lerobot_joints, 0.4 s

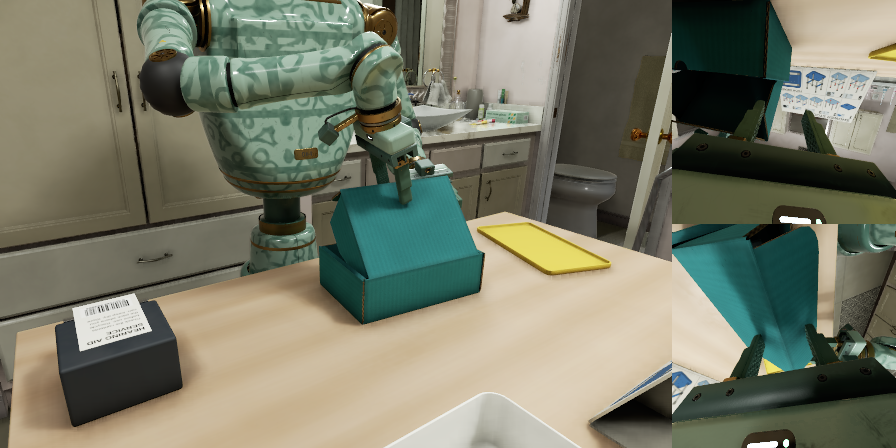R joints 71 18 -72 84 113 -99 7, 467 2 181, -13 35 -93, -98 6 17, 58. L joints -8 33 -32 120 -30 -31 61, 429 155 119, 92 -30 -24, 34 93 12, 53. Torso joints 387. Base. Camera 1047 -460 372, -81 49 -33, 51 86 0
{"right_j1.pos": 70.7, "right_j2.pos": 17.9, "right_j3.pos": -72.1, "right_j4.pos": 84.2, "right_j5.pos": 113.4, "right_j6.pos": -99.1, "right_j7.pos": 6.8, "right_grip.pos": 52, "left_j1.pos": -8.2, "left_j2.pos": 33.0, "left_j3.pos": -32.0, "left_j4.pos": 119.9, "left_j5.pos": -30.1, "left_j6.pos": -31.0, "left_j7.pos": 60.8, "left_grip.pos": 48, "t1.pos": 387.3, "forward.pos": 0.0, "left.pos": 0.0, "turn_left.pos": 0.0}

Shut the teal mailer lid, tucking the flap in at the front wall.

{"right_j1.pos": 70.6, "right_j2.pos": 17.9, "right_j3.pos": -72.1, "right_j4.pos": 84.1, "right_j5.pos": 113.4, "right_j6.pos": -99.0, "right_j7.pos": 6.8, "right_grip.pos": 52, "left_j1.pos": 30.8, "left_j2.pos": 57.1, "left_j3.pos": -62.7, "left_j4.pos": 118.4, "left_j5.pos": 24.3, "left_j6.pos": -31.2, "left_j7.pos": 31.8, "left_grip.pos": 59, "t1.pos": 387.5, "forward.pos": 0.0, "left.pos": 0.0, "turn_left.pos": 0.0}
